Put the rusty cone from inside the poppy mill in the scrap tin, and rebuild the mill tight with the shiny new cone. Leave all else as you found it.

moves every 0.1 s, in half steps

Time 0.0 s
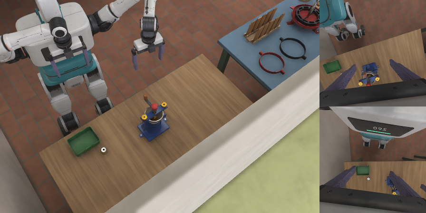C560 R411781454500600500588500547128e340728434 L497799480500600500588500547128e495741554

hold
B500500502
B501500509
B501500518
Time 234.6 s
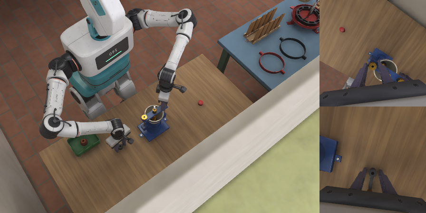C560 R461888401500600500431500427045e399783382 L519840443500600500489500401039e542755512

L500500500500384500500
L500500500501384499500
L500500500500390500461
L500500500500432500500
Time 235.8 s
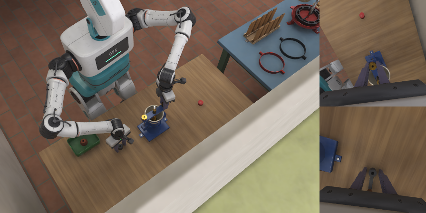C560 R461888401500600500431500427045e399783382 L519840443500600500527500404026e540752512

L500500500500618500500
L500500500500618500500
L500500500500616500500
L500500500500616500500
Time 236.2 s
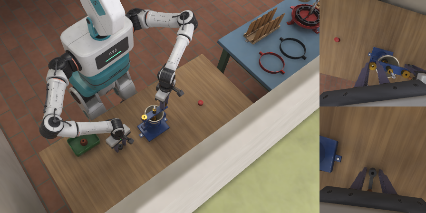C560 R461888401500600500431500427045e399783382 L519840443500600500442500419026e543758512

L500500500500618500500e508520500
L501500499500618500500
L501500499500618500500
L500500500500618500500
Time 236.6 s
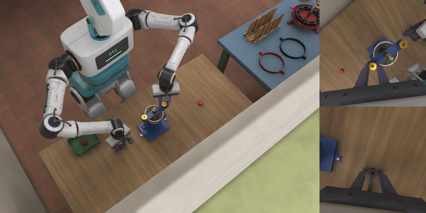C560 R461888401500600500431500427045e399783382 L519841443500600500400500495026e546763513

L499500499500616500500e504514499
L499500499500616500500
L499500499500618500500
L499500499500618500500
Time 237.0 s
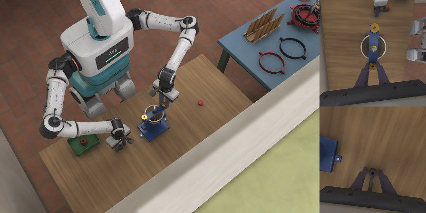C560 R461888401500600500431500427045e399783382 L519841443500600500434500575026e547766512

L499500499500618500500e504512501
L499500499500618500500
L499500499500618500500
L499500499500618500500
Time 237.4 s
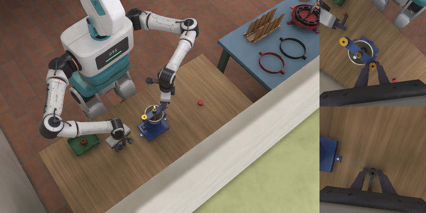C560 R461888401500600500431500427045e399783382 L519841443500600500517500599026e548770512

L500500500500616500500
L500500500500616500500e501508499
L500500500500618500500
L500500500500618500500
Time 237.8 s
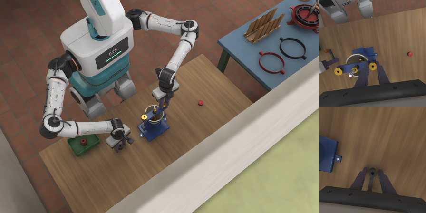C560 R461888401500600500431500427045e399783382 L519841442500600500588500548026e548773512

L500500500500610500513
L500500500500568500500
hold
hold
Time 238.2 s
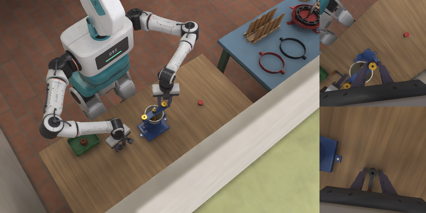C560 R461888401500600500431500427045e399783382 L519841442500600500600500509039e549775512

L500500500500500500500
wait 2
L500500500500450500500e499490501
L500500500500400500500
L499500501500384500500
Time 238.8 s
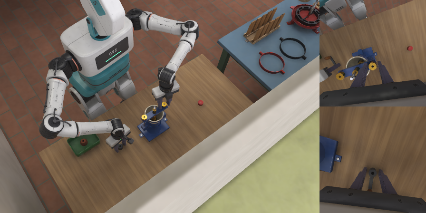C560 R461888401500600500431500427045e399783382 L519841442500600500584500554039e548773512

L499500501500384500500
L500500500500382500500e496484499
L500500500500382500500
L500500500500384500500
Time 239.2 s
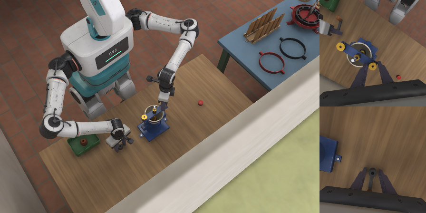C560 R461888401500600500431500427045e399783382 L519841443501600500510500599039e548770512

L500500500500384500500e496484501
L500500500500382500500
L500500500500382500500
L499500499499382501500
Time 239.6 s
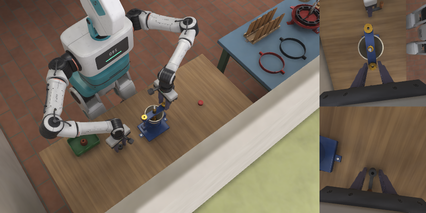C560 R461888401500600500431500427045e399783382 L519841442500600500429500570039e547767512

L500500500500382500500e496480504
L500498500500384500500
L500500500500384500500
L500500500500382500500
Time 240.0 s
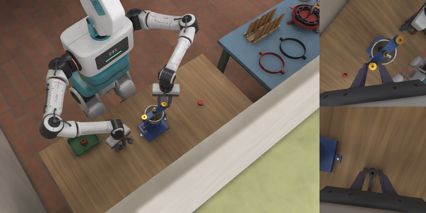C560 R461888401500600500431500427045e399783382 L519841443499600500401499488039e546763512

L500500500501382499500e490476499
L500500500501384499500
L499500499500384500500
L500500500500382500500
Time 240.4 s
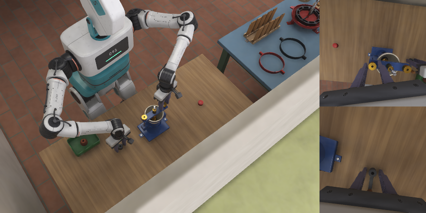C560 R461888401500600500431500427045e399783382 L519841442500600500447500415039e544759512

L501500501500382500500e486472500
L500498500500384500500
L500498500501384499500
L500500500501382499500
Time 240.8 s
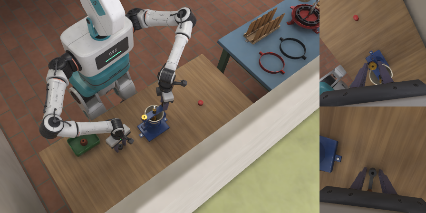C560 R461888401500600500431500427045e399783382 L519841443500600500533500406039e541753512

L500500500500390500461
L500500500500434500500
L500500500500478500500
hold
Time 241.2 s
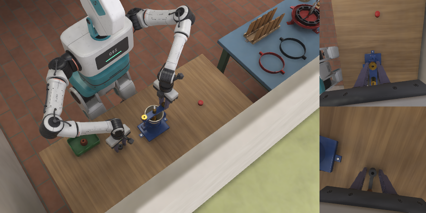C560 R461888401500600500431500427045e399783382 L519841442500600500568500427027e539750512

L500500500
hold
L500500500500508500500
L500500500500550500500
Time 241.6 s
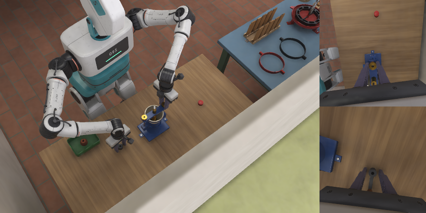C560 R461888401500600500431500427045e399783382 L519841442500600500563500422026e539750512

L500500500500594500500
L500500500500614500500
L500500500500616500500
L500500500500616500500e511520503
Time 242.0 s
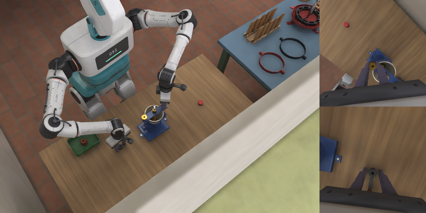C560 R461888401500600500431500427045e399783382 L519841443500600500483500401026e542756512

L501500499500618500500
L501500499500618500500
L501500499500618500500
L501500499500618500500
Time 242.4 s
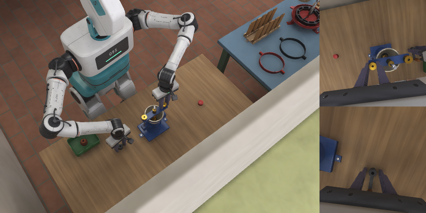C560 R461888401500600500431500427045e399783382 L519841443500600500412500452026e545761512

L501500499500616500500e507516501
L500500497500616500500
L500500497500618500500
L499500499501618501500
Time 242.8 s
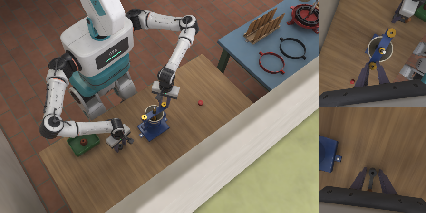C560 R461888401500600500431500427045e399783382 L519841443500600500408500539026e546765512

L499500499501618501500e504514499
L499500499499618501500
L499500499500618503500
L499500499501616501500
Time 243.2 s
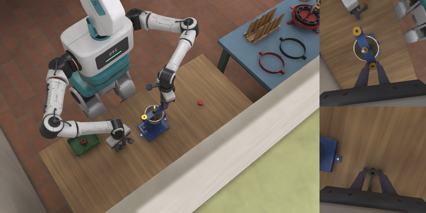C560 R461888401500600500431500427045e399783382 L519841443500600500473500596026e548769512

L499500499501616501500e503510500
L499500499501618501500
L499500499501618501500
L500500500501618501500
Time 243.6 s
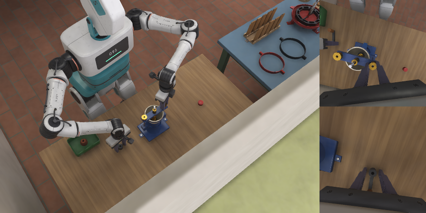C560 R461888401500600500431500427045e399783382 L519841442500600500558500581026e548772512

L499500501501618501500e501510499
L499500501501616501500
L499500501501608501513
L500500500500568500500
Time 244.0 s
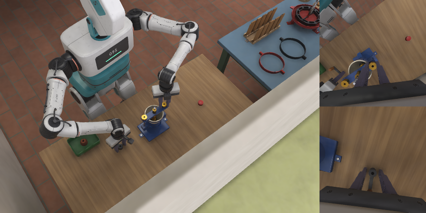C560 R461888401500600500431500427045e399783382 L519841442500600500599500514026e549774512

L500500500500524500500
hold
hold
hold
L500500500500492500500
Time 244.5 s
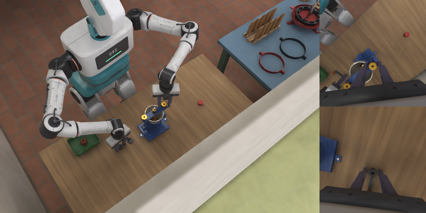C560 R461888401500600500431500427045e399783382 L519841442500600500600500509039e549775512

L500500500500450500500
L500500500500406500500e497486500
L500500500500388500500
L499500501500384500500
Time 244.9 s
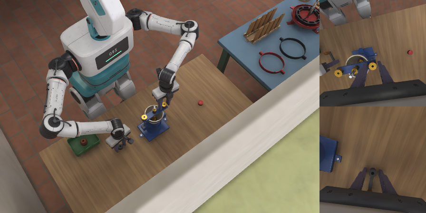C560 R461888401500600500431500427045e399783382 L519841442500600500578500563039e548773512

L500500500500382500500
L500500500500382500500e497484503
L500500500500382500500
L500500500500382500500
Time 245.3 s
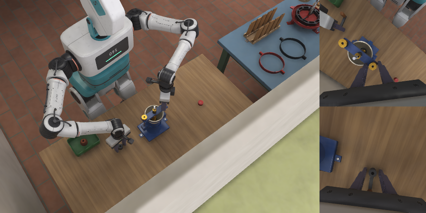C560 R461888401500600500431500427045e399783382 L519841442500600500499500600039e548770512

L500500500500384500500
L500500500500384500500e496482501
L500500500500382500500
L500500500500382500500
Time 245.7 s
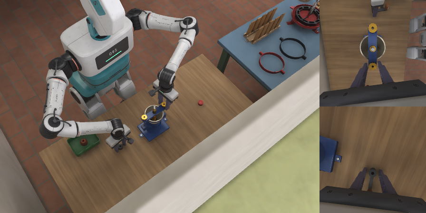C560 R461888401500600500431500427045e399783382 L519841443500600500421500562039e547767512

L500500500500382500500
L500500500500384500500e493478501
L500500500500384500500
L499498499500382500500
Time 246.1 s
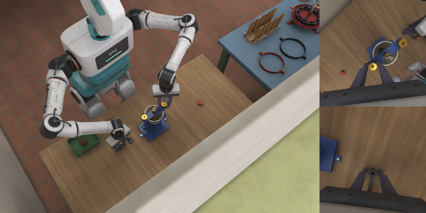C560 R461888401500600500431500427045e399783382 L519841442500600500403500477039e545763512

L500500500500382500500
L500500500499384499500
L500500500501384499500e487474499
L500498500500382500500
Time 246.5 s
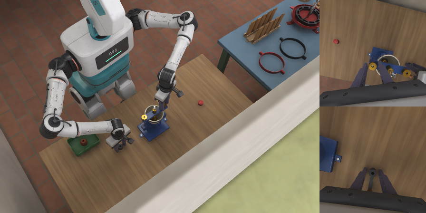C560 R461888401500600500431500427045e399783382 L519841443500600500457500410039e543758512

L500500500500382500500
L500500500500384500500
L500500500500384500500e482472496
L500500500500390500461
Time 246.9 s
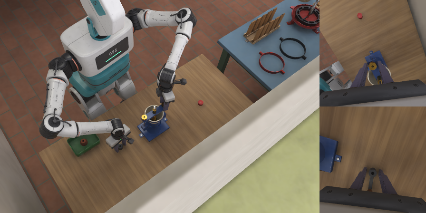C560 R461888401500600500431500427045e399783382 L519841442500600500543500410039e540752512

L500500500500432500500
hold
L500500500501498501500
hold
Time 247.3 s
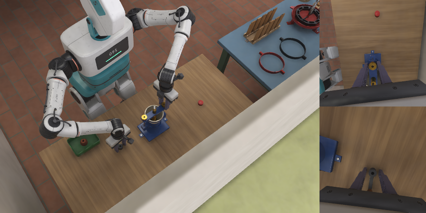C560 R461888401500600500431500427045e399783382 L519841443500600500568500427027e539751512

L500500500500500500500
hold
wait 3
L500500500500550500500
L500500500500600500500
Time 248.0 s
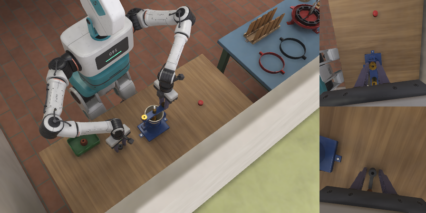C560 R461888401500600500431500427045e399783382 L519841443500600500564500424026e540752512

L500500500500616500500
L500500500500616500500
L500500500500616500500
L500500500500616500500e510518501
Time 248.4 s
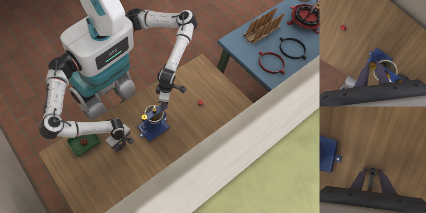C560 R461888401500600500431500427045e399783382 L519841443500600500472500404026e543758512

L501500499499618501500
L501500499499618501500
L501500499499616501500
L501500499499618501500e507516501
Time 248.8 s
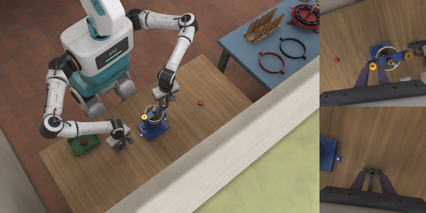C560 R461888401500600500431500427045e399783382 L519841443500600500407500462026e545763512

L500500497499618501500
L499500499499616501500
L499500499499616501500
L499500499499618501500
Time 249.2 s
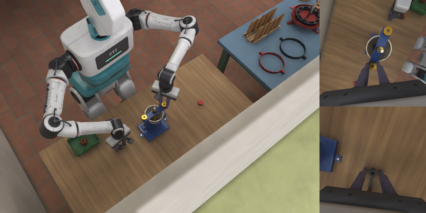C560 R461888401500600500431500427045e399783382 L519841443501600500412500548026e547766512

L499500499500618503500e504516499
L499500499501618501500
L499500499501618501500
L499500499501618501500
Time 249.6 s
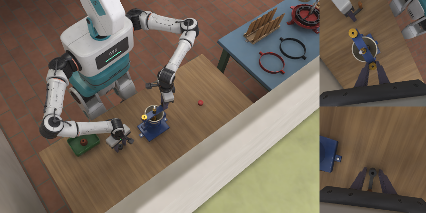C560 R461888401500600500431500427045e399783382 L519841443501600500484500599026e548770512

L499500499501616501500e503510500
L500500500501616501500
L500500500501618501500
L500500500501618501500
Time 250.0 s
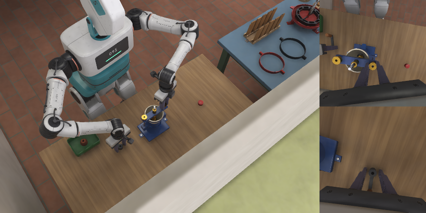C560 R461888401500600500431500427045e399783382 L519841442500600500567500575026e549773512

L500500500501618501500e500508497
L500500500500610500513
L500500500500568500500
hold
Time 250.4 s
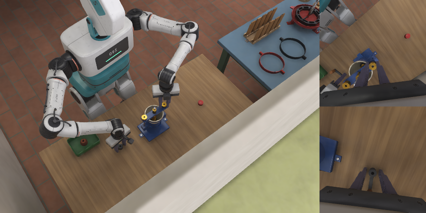C560 R461888401500600500431500427045e399783382 L519841442500600500599500510026e549775512

hold
L499500501500492500500
L499500501500450500500
L500500500500406500500
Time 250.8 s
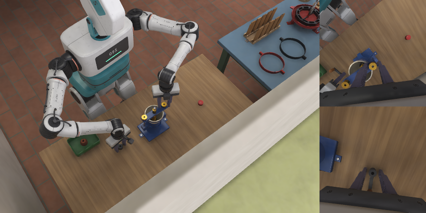C560 R461888401500600500431500427045e399783382 L519841443500600500597500525039e549775512

L500500500500386500500e497486500
L500500500500384500500
L500500500500384500500
L500500500500382500500
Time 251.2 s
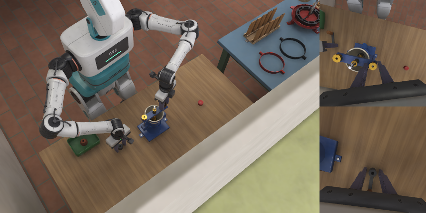C560 R461888401500600500431500427045e399783382 L519841443500600500543500590039e548772512

L500500500500382500500e496482501
L500500500500382500500
L500500500500382500500
L500500500500384500500
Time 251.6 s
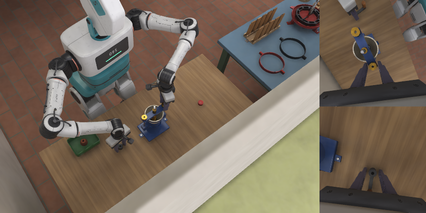C560 R461888401500600500431500427045e399783382 L519841443500600500456500590039e547769512

L500500500500384500500e496482501
L500500500500382500500
L500500500500382500500
L500500500500384500500
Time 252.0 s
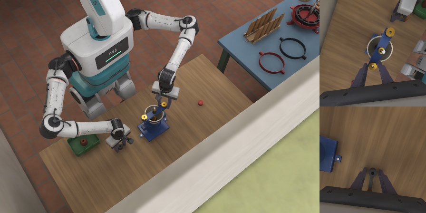C560 R461888401500600500431500427045e399783382 L519841443500600500402500521039e546765512

L500500500499384499500e492478500
L499500499499382499500
L500498500500382500500
L500500500500384500500
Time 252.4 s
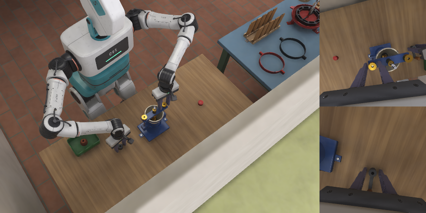C560 R461888401500600500431500427045e399783382 L519841442500600500422500437039e545761512

L500500500500384500500e489476497
L500500500500382500500
L500500500500382500500
L500500500500384500500
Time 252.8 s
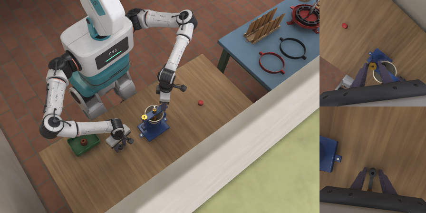C560 R461888401500600500431500427045e399783382 L519841442500600500501500400039e542756512

L500498500500384500500
L499500501501390501461e482472496
L500500500500432500500
L501500499500478500500
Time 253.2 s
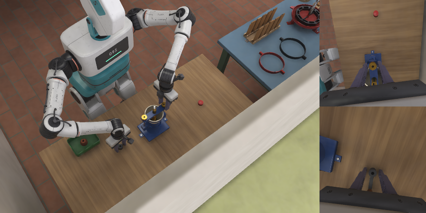C560 R461888401500600500431500427045e399783382 L519841442500600500567500426039e539751512

L500500500
L500500500500500500500
hold
L500500500500508500500
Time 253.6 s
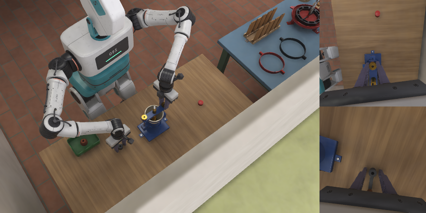C560 R461888401500600500431500427045e399783382 L519841443500600500568500427026e539751512

L500500500500550500500
L500500500500592500500
L500500500500612500500
L500500500500616500500
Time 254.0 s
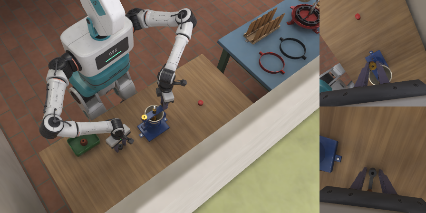C560 R461888401500600500431500427045e399783382 L519841443500600500517500401026e542755512

L500500500500616500500
L500500500500616500500
L500500500500616500500
L500500500500614500500e507516501
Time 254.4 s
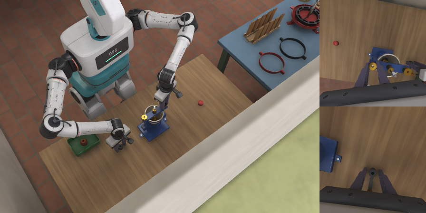C560 R461888401500600500431500427045e399783382 L519841443500600500434500425026e545761512

L501500499500614500500
L500498500500616500500
L500498500500616500500
L499498499500616500500e504514499
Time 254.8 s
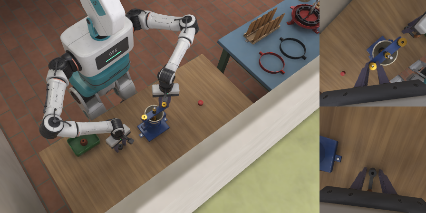C560 R461888401500600500431500427045e399783382 L519841443500600500400500503026e546765512

L499498499501616501500
L499498499501616501500
L499498499500616500500
L499498499500616503500e504512501
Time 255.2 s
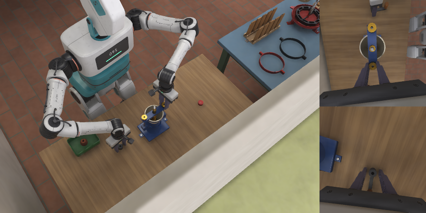C560 R461888401500600500431500427045e399783382 L519841443501600500439500579026e547769512

L499498499501616501500
L500498500500616500500
L500498500501616501500
L500498500501614501500e501508499
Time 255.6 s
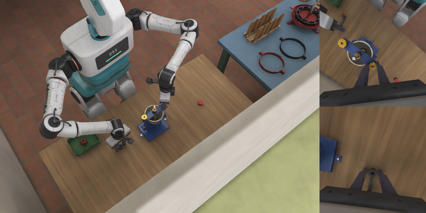C560 R461888401500600500431500427045e399783382 L519841443500600500521500598026e548772512

L499498499500602500500
L497498500500586500500
L499500501500564500500
L500500500500544500500
